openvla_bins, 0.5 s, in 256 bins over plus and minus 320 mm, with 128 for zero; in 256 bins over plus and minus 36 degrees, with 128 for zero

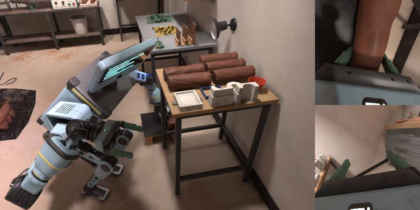R -77 123 782, 97 18 -17, -25 61 -75, 110. L 114 115 2109, 45 47 76, 83 -53 -17, 82. Base. Camera 1507, -4 -81 -59

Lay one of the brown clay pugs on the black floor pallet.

128 128 128 128 128 128 255 129 129 129 129 128 128 225 128 128 128
